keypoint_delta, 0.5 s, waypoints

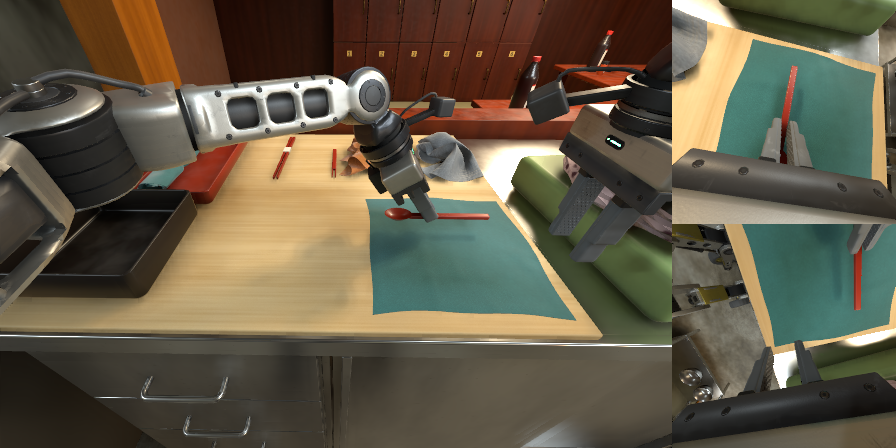R 255 205 223, 0 100 0, 3 0 100, 30. L 148 275 364, 58 82 -2, -3 0 -100, 10. Base. Head 0 40. Camera 315, 0 64 77, 100 0 0

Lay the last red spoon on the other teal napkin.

R501500500 L506521497500501503501501494 B500500500
